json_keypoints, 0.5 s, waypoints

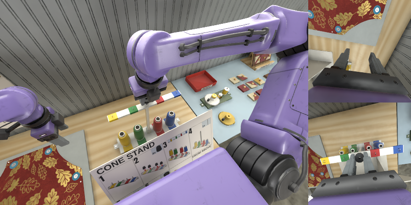R 367 -119 293, 24 0 -97, 0 -100 0, 25. L 430 208 172, 0 0 -100, 100 0 0, 59. Base. Head -25 54. Camera 116 -31 636, 53 -25 -81, -42 -91 0
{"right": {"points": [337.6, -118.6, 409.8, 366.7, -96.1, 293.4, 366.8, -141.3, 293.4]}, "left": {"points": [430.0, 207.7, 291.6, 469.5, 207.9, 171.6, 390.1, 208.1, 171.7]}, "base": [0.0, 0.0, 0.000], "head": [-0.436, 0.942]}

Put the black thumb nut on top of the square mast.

{"right": {"points": [336.7, -115.9, 401.8, 365.8, -106.1, 285.4, 365.8, -126.1, 285.4]}, "left": {"points": [429.4, 208.6, 292.0, 469.0, 208.3, 172.0, 389.5, 208.1, 172.0]}}
